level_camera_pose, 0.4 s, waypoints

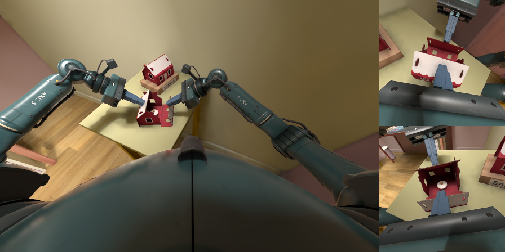R -80 376 374, -85 52 -2, -4 -2 100, 0. L -193 360 364, 74 67 8, 11 -1 -99, 0. Base. Camera 451, 0 82 57, 100 0 0
R480594343415552498496498600000 L452590341574567508511499401000 B500500500

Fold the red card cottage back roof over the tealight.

R479599343418557497496500600000 L452591341574567507511499401000
